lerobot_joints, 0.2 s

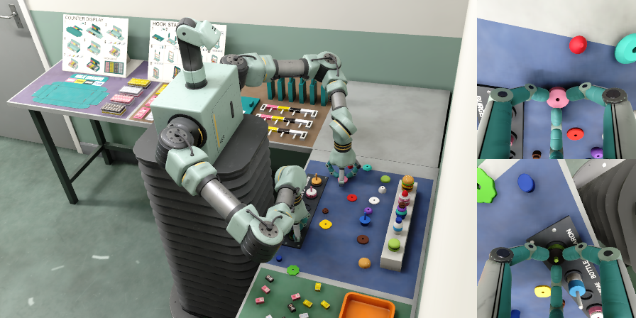R joints 69 29 -98 125 -149 104 126, 341 -90 20, 0 0 -100, -50 87 0, 24, tips 0 -21 132, 17 9 133, -16 9 133. L joints 73 46 -100 111 -136 88 83, 427 223 5, 0 0 -100, 77 64 0, 29, tips 0 25 132, 18 -10 132, -19 -11 132. Torso joints 391. Base. Camera 732 -1162 1262, -36 70 -62, 92 37 -11
{"right_j1.pos": 68.9, "right_j2.pos": 29.1, "right_j3.pos": -98.2, "right_j4.pos": 125.1, "right_j5.pos": -148.6, "right_j6.pos": 103.8, "right_j7.pos": 125.7, "right_grip.pos": 17, "right_thumb_x.pos": 0.0, "right_thumb_y.pos": -21.0, "right_thumb_z.pos": 132.5, "right_index_x.pos": 17.3, "right_index_y.pos": 9.2, "right_index_z.pos": 133.2, "right_middle_x.pos": -16.4, "right_middle_y.pos": 9.3, "right_middle_z.pos": 133.1, "left_j1.pos": 72.9, "left_j2.pos": 46.0, "left_j3.pos": -99.9, "left_j4.pos": 111.2, "left_j5.pos": -136.0, "left_j6.pos": 88.3, "left_j7.pos": 83.3, "left_grip.pos": 20, "left_thumb_x.pos": 0.0, "left_thumb_y.pos": 24.5, "left_thumb_z.pos": 132.2, "left_index_x.pos": 18.4, "left_index_y.pos": -10.1, "left_index_z.pos": 132.4, "left_middle_x.pos": -19.0, "left_middle_y.pos": -10.9, "left_middle_z.pos": 132.3, "t1.pos": 390.7, "forward.pos": 0.0, "left.pos": 0.0, "turn_left.pos": 0.0}

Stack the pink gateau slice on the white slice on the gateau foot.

{"right_j1.pos": 68.9, "right_j2.pos": 29.1, "right_j3.pos": -98.2, "right_j4.pos": 125.1, "right_j5.pos": -148.6, "right_j6.pos": 103.8, "right_j7.pos": 125.7, "right_grip.pos": 6, "right_thumb_x.pos": 0.0, "right_thumb_y.pos": -20.0, "right_thumb_z.pos": 131.5, "right_index_x.pos": 14.8, "right_index_y.pos": 7.7, "right_index_z.pos": 131.7, "right_middle_x.pos": -14.4, "right_middle_y.pos": 7.8, "right_middle_z.pos": 131.6, "left_j1.pos": 73.2, "left_j2.pos": 46.1, "left_j3.pos": -99.8, "left_j4.pos": 111.5, "left_j5.pos": -135.9, "left_j6.pos": 88.6, "left_j7.pos": 83.2, "left_grip.pos": 10, "left_thumb_x.pos": 0.0, "left_thumb_y.pos": 20.5, "left_thumb_z.pos": 130.3, "left_index_x.pos": 11.8, "left_index_y.pos": -6.6, "left_index_z.pos": 128.4, "left_middle_x.pos": -12.5, "left_middle_y.pos": -6.9, "left_middle_z.pos": 128.3, "t1.pos": 390.7, "forward.pos": 0.1, "left.pos": 0.1, "turn_left.pos": 0.0}
